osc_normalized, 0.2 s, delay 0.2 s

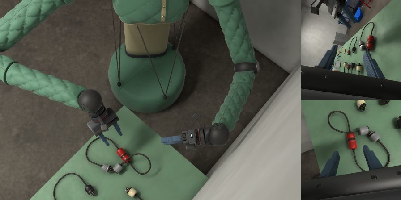R 685 -185 135, 45 33 -83, 59 -81 0, 55. L 718 23 165, 2 -98 -21, -13 20 -97, 60. Camera 1066 -88 1502, -37 4 -93, 5 100 2

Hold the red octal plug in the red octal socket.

done
